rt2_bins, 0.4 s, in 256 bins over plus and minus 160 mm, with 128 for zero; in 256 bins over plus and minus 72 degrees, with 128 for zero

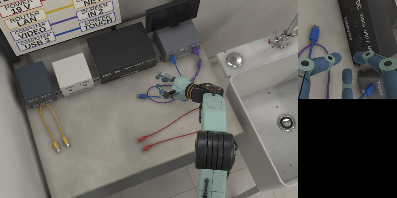R 586 -204 85, 76 36 -54, 60 -72 36, 25, tips 0 -20 146, 18 10 146, -18 10 147. Base. Camera 83 145 1454, 31 -18 -93, -48 -88 1

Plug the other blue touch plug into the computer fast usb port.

0 116 146 115 121 130 174 211 128 128 128 128 128 128 128 128 128 128 128 128
